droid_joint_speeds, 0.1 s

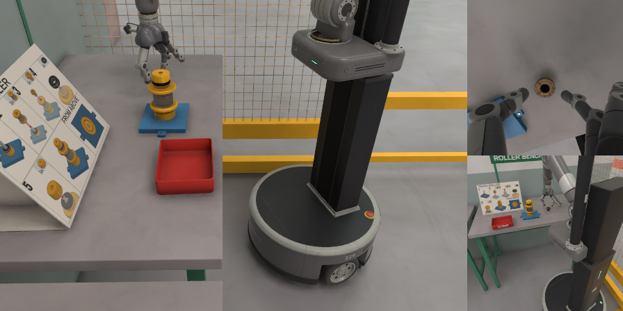R joints -4 42 -31 92 9 62 87, 631 -177 930, 0 0 -100, -75 -66 0, 62, tips 0 -44 175, 30 123 159, 0 41 178, -30 123 158. Torso joints 764. Camera 850 1088 1490, -31 -75 -59, -93 37 1

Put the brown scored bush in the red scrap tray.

[0.02, 0.02, 0.01, -0.02, -0.02, 0.04, -0.05, 0.59, 0.000, 0.000, 0.000, 0.000, 0.000, 0.000, 0.000, 0.000, 0.000, 0.000, 0.000, 0.000, 0.000]
